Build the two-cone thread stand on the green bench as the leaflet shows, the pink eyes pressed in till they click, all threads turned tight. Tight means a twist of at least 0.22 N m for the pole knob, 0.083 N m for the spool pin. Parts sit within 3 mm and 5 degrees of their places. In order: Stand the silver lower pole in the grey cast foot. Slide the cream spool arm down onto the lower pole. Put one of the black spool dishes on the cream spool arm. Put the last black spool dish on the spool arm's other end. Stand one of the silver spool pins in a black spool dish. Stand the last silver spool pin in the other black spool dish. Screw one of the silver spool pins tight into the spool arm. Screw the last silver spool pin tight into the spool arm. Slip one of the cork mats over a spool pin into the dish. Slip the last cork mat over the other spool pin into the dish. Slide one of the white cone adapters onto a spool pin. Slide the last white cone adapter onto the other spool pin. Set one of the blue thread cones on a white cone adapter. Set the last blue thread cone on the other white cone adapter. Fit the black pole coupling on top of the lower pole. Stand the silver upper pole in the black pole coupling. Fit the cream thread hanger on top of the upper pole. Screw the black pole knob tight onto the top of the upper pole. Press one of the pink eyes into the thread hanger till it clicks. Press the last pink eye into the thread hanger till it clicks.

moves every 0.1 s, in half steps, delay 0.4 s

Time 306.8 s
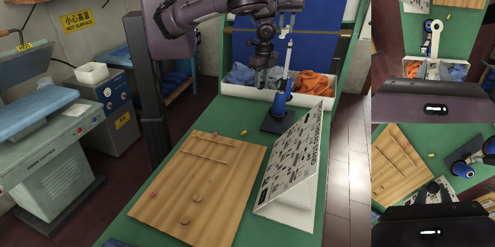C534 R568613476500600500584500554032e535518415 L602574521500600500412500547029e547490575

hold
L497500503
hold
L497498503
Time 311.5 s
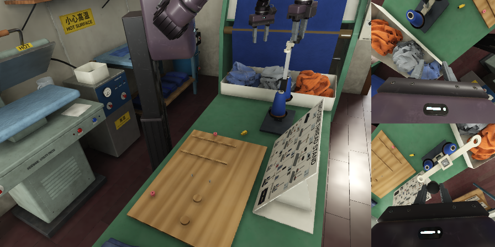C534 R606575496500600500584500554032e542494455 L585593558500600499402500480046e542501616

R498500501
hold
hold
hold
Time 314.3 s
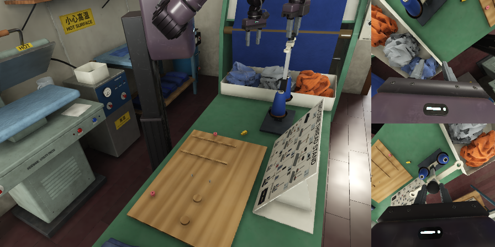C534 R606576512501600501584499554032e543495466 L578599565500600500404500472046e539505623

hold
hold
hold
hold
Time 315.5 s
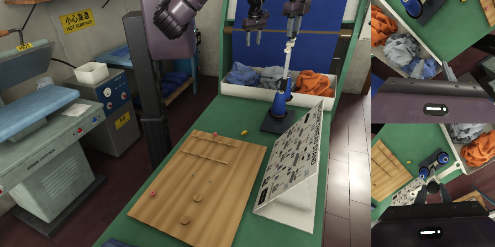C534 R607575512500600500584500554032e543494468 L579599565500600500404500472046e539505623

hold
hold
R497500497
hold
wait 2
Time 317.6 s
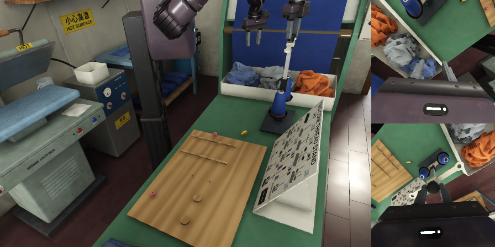C534 R606578513500600500584500554032e544495467 L579599565500600500404500472046e539505623

R499504496500522500500
R497504497500548500500
R494504496500578500500
R494504496500602500500e511516500
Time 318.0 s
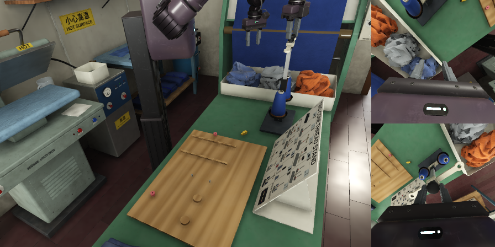C534 R606578513500600500584500554032e544495467 L578599565500600500404500472046e539505623

R494504496500610500500e505506507
R495504498500612500500e503502508
R493504498500612500500e504506505
R493504498500614500500e504506505
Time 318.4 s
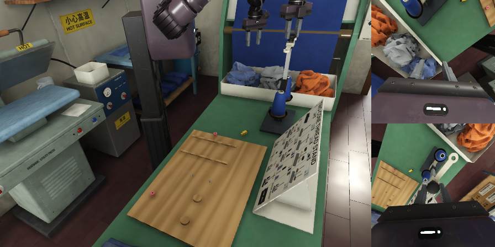C534 R606578513500600500599500513032e545497466 L579599565500600500404500472046e539505623

R495504498500614500500e505506507
R496504499500612500500e505506507
R496504499500612500500e503506508
R496504499500612500500e503506508
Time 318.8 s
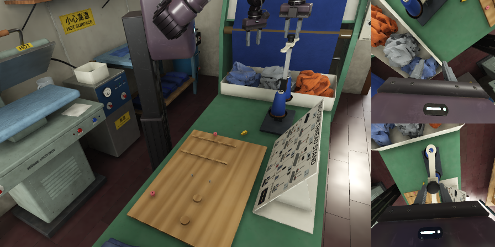C534 R606578513500600500582500443032e545497466 L579599565500600500404500472046e539505623

R496504499502614499500e502504506
R496504499502614499500e504506505
R497504499502612499500e507508506
R499504498502612499500e505504507
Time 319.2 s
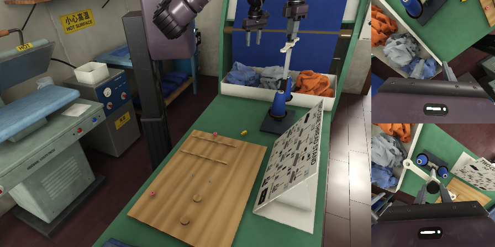C534 R606578513500600500501500400032e545497466 L579599565500600500404500472046e539505623

R499504498502614499500e505504507
R497504499502614499500e507508506
R499504498500612500500e505508507
R499504498500612500500e505508507
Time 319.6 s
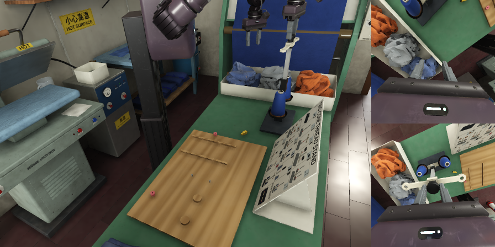C534 R606578513500600500426500433032e545498466 L579599565500600500404500472046e539505623

R499504498502614499500e504506505
R499504496502614499500e503506503
R499504496500612500500e501504504
R499504496500612500500e505508502
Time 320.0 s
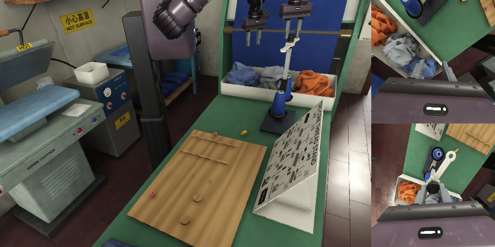C534 R606578513500600500400500501032e545498467 L579599565500600500404500472046e539505623

R498504494500612500500e505508502
R498504494500608500518
R496504495499586498500
R496504495499558498500
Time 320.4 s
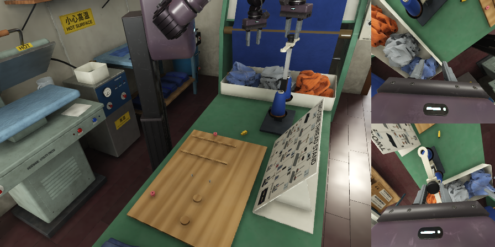C534 R606578513500600500435500576032e545498467 L579599565500600500404500472046e539505623

R496504495500528500500
hold
R497498499500502500500
hold
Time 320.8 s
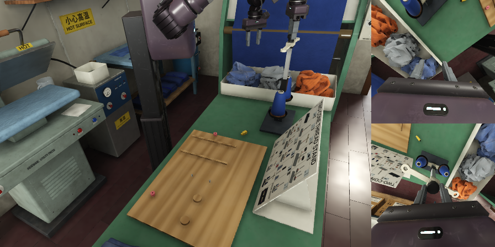C534 R607578513500600500509500600032e547500466 L579599565500600500404500472046e539505623

hold
hold
hold
R496500495
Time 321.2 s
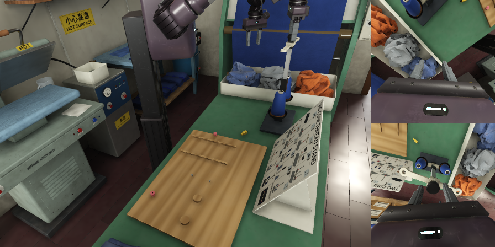C534 R607579513500600500517500599050e548501466 L579599565500600500404500472046e539505623

hold
R495500498500496500500
R496500499500478500500e495494510
R496498499500454500500
R496498499500424500500
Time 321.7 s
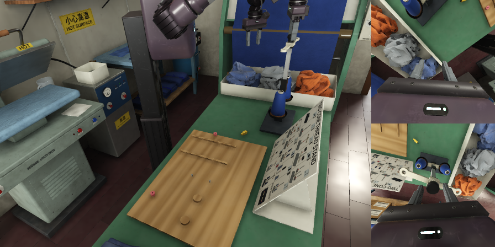C534 R607579513500600500517500599050e548501466 L579599565500600500404500472046e539505623

R496500499500400500500
R497498497502390499500e484478514
R497498497502388499500
R495498498499388498500
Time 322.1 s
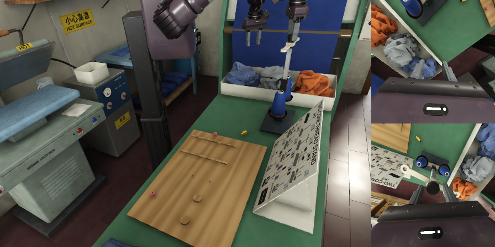C534 R607579513500600500499500600050e547499466 L579599565500600500404500472046e539505623

R494498500499390498500
R496498499500390500500e494494513
R495500498500388500500e501502508
R494500496500388500500e502502506
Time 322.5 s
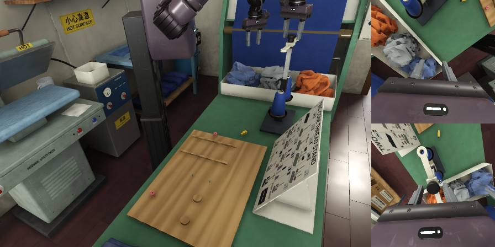C534 R607579513500600500428500569050e543494468 L579599565500600500404500472046e539505623

R496498495500390500500e503504503
R496498495500390500500e503504503
R494500496500388500500e504504505
R494498496500388500500e502502506
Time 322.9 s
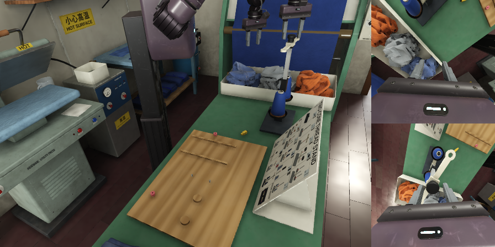C534 R606579514500600500400500491050e541492470 L579599565500600500404500472046e539505623

R497498497500388500500e501504504
R497500497499388498500e503506503
R496500495500388500500e503506503
R496498495500388500500e504504505
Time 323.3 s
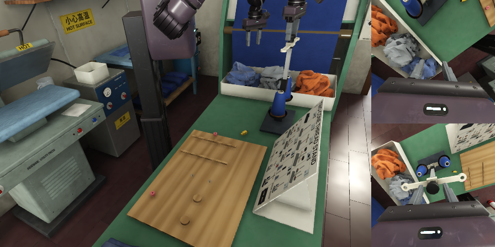C534 R606579513499600500441500420050e541491469 L579599565500600500404500472046e539505623

R498498494500388500500e504504505
R499500496500388500500e504506505
R499500496500394500460e505506507
R497498497500416500460e506508504
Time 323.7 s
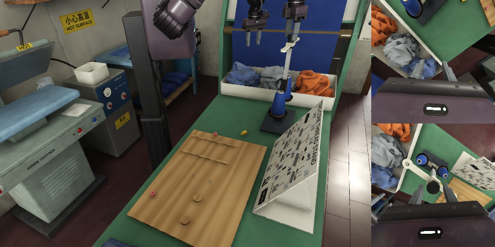C534 R605579513500600500511500401050e540491469 L579599565500600500404500472046e539505623

R497498497500444500460
R497500497500474500460
R497498497500492500467
hold
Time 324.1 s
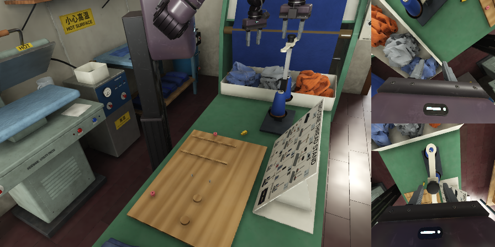C534 R606579512500600500587500450050e540491469 L579599565500600500404500472046e539505623

hold
hold
hold
hold
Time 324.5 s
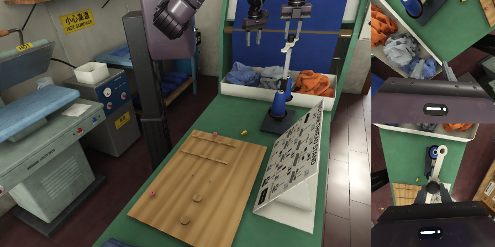C534 R606579512500600500597500475032e540491470 L579599565500600500404500472046e539505623

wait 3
R495498498500522500500
R495498498500550500500
R495498498502578499500
R495498498502600499500
R496498499500610500500
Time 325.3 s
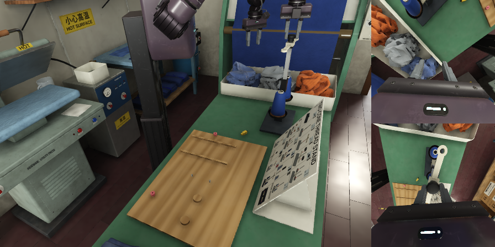C534 R606579512500600500597500474032e540491470 L579599565500600500404500472046e539505623

R496498499500610500500
R496498499500610500500e513518502
R496498499500612500500e507508506
R496498499500612500500e503506508
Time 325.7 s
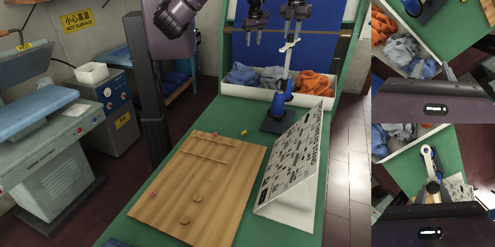C534 R606579513500600500560500420032e543494467 L579599565500600500404500472046e539505623

R496498499500612500500e505508507
R497498499500612500500e503506509
R497498499500612500500e500502511
R497498499500612500500e500502511
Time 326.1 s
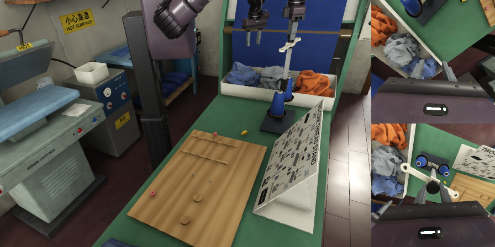C534 R606579513500600500480500402032e546498466 L579599565500600500404500472046e539505623

R497498499500612500500e503506509
R497498497500612500500e505506507
R497498497500612500500e503506508
R499498496500612500500e502504510
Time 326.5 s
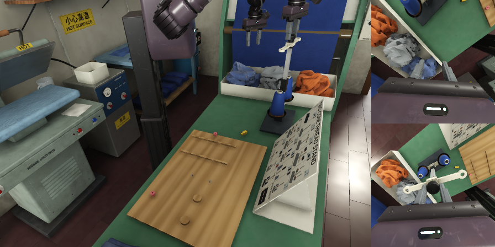C534 R606579513500600500413500450032e546498466 L579599565500600500404500472046e539505623

R499498496500612500500e502504510
R496498495500612500500e503504508
R496498495500612500500e501504508
R496498495500612500500e503506508
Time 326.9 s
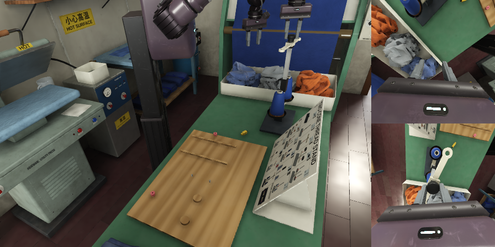C534 R606579513500600500405500532032e546498466 L579599565500600500404500472046e539505623

R496498495500608500518
R496498495502584499500
R496498495502556499500
R497498497500528500500
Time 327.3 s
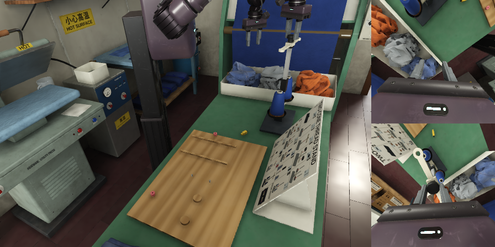C534 R606579513500600500462500592032e546498466 L579599565500600500404500472046e539505623

Re498500513
hold
hold
hold
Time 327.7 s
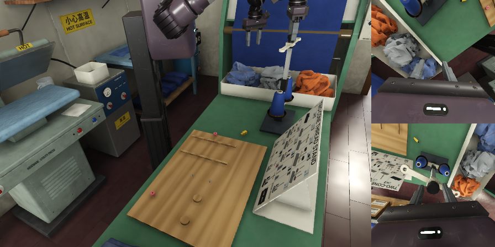C534 R607579513501600500516500599050e548501465 L579599565500600500404500472046e539505623

hold
L497498497
hold
R495498498500488500500
R495498498500466500500
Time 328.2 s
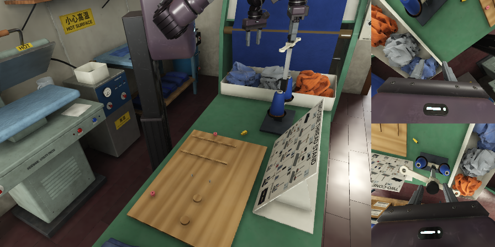C534 R607579513500600500517500599050e547500466 L579599565500600500404500472046e539505623

R496500499500438500500
R496500499500410500500
R496498499500394500500e487480517
R496498499500390500500
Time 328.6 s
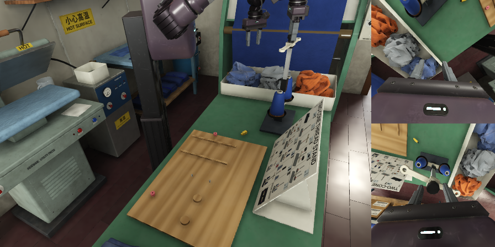C534 R607579513500600500514500599050e547500466 L579599565500600500404500472046e538505623

R495498498500388500500
R495498498500388500500e483480519
R495498498500390500500
R495498498500390500500e496498508
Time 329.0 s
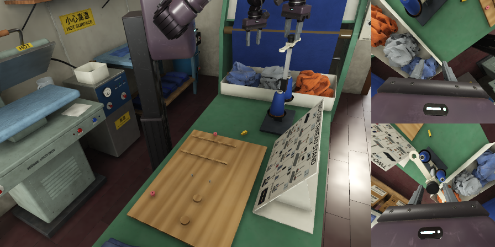C534 R607579513500600500453500588050e545497467 L579599565500600500404500472046e538505623

R495500498500388500500e504508501
R497500497500388500500e503506501
R496498495500388500500e501502504
R494498496500388500500e501502504
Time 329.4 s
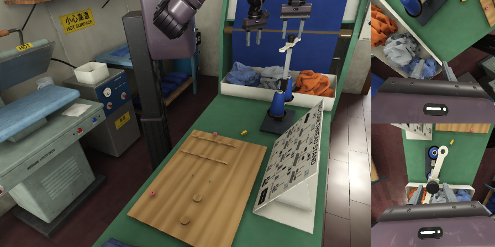C534 R606579513500600500403500523050e541491470 L579599565500600500404500472046e539505623

R494498496500388500500e503504501
R494498496500388500500e503504503
R497500497500388500500e501504504
R497500497500388500500e499502504
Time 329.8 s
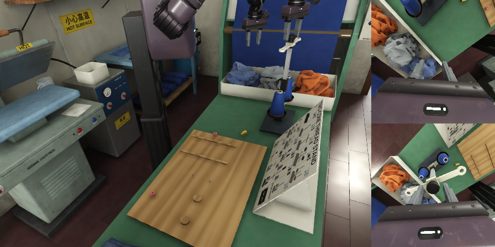C534 R606579513499600500419500442050e541491470 L579599565500600500404500472046e539505623

R496500495500388500500e501504504
R498498494500390500500e503506503
R499498496500390500500e505508502
R499498496500388500500e504506505
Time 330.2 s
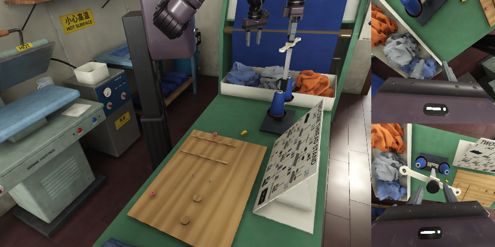C534 R605579513500600500490500401050e540491469 L579599565500600500404500472046e539505623

R499500496500402500460
R497500497500430500460e504506505
R495498498500460500460
R497498497500484500500
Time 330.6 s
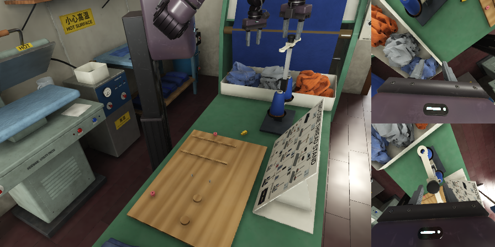C534 R606579513500600500568500426050e540491469 L579599565500600500404500472046e539505623

R497498497500496500460
R497500497500500500467
hold
hold
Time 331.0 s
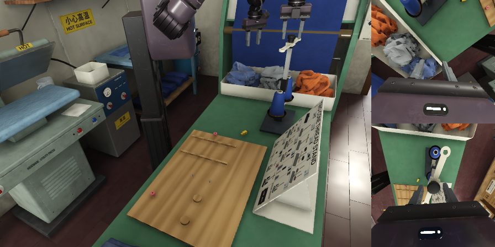C534 R606579513500600500596500471050e540491469 L579599565500600500404500472046e538505623

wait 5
R497500497502522499500
R497500497502550499500
R497500499500578500500
R496502499500600500500
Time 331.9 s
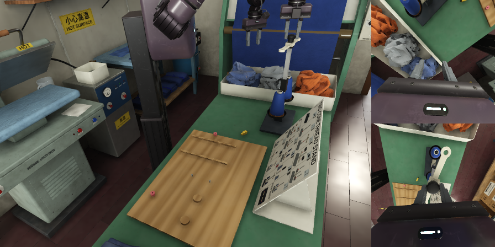C534 R606579512500600500597500475032e540491470 L579599565500600500404500472046e538505623

R496502499500610500500
R496502499500612500500
R496502499500612500500e514520497
R497502499500612500500e505508502
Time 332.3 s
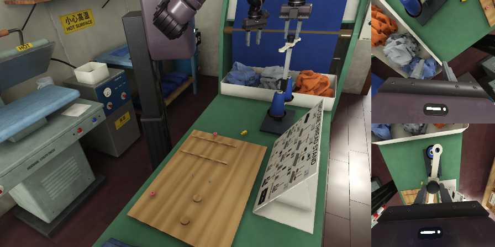C534 R606579512500600500582500443032e542493468 L578599565500600500404500472046e539505623

R496502499500610500500e504506505
R496502499499612498500e505508507
R497502499500612500500e505508507
R499502498500612500500e503506509
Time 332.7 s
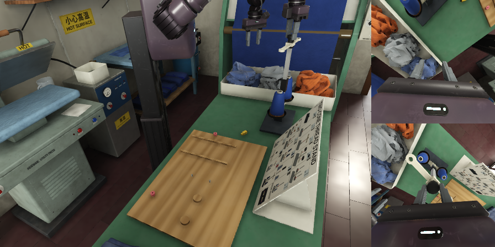C534 R606579513499600500522500403032e546498466 L579599565500600500404500472046e539505623

R499502498500612500500e502504510
R497502499500612500500e502502510
R497502497500612500500e503506509
R499502496500610500500e505508509
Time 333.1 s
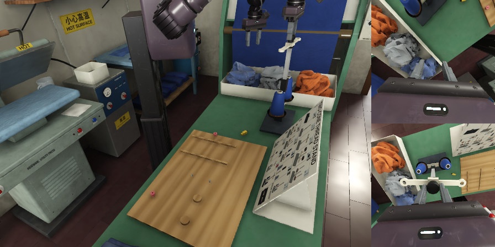C534 R606579513500600500433500425032e546498466 L578599565500600500404500472046e539505623

R499502496500612500500e503506509
R499502496500612500500e503504509
R497502497500612500500e503506508
R496502495500612500500e503506508
